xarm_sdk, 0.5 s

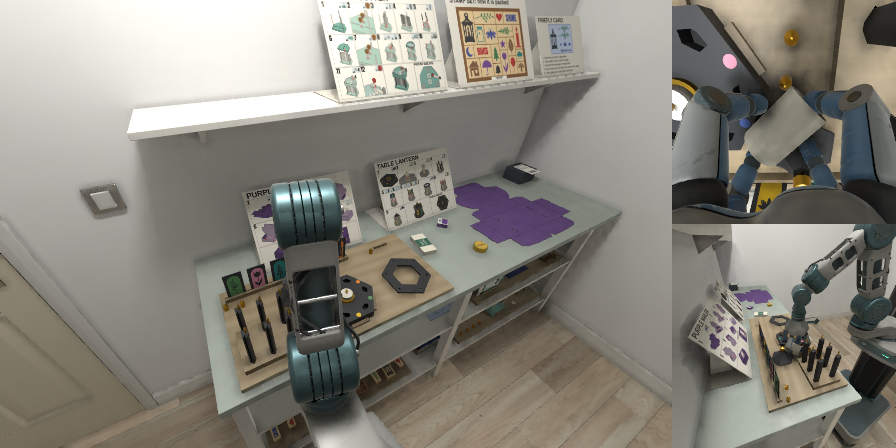R 493 -184 68, 2 -5 -100, 87 49 0, 58, tips 0 -37 157, 42 0 158, 0 40 158, -39 0 158. Base. Camera 8 107 751, 63 -52 -58, -64 -77 0
arm.set_servo_cartesian([493.4, -183.9, 68.2, -179.9, 2.9, 119.3])
arm.set_gripper_position(306)
arm.move_thumb(0.0, -37.1, 157.1)
arm.move_index(41.6, 0.0, 157.6)
arm.move_middle(0.0, 39.7, 157.7)
arm.move_ring(-39.2, 0.0, 157.7)
base.move(0.0, 0.0, 0.0)

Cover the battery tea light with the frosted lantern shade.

arm.set_servo_cartesian([493.1, -184.1, 68.2, -179.9, 2.9, 119.3])
arm.set_gripper_position(270)
arm.move_thumb(0.0, -27.6, 157.9)
arm.move_index(41.9, 0.0, 157.5)
arm.move_middle(0.0, 41.3, 157.4)
arm.move_ring(-41.0, 0.0, 157.5)
base.move(0.1, 0.0, 0.0)
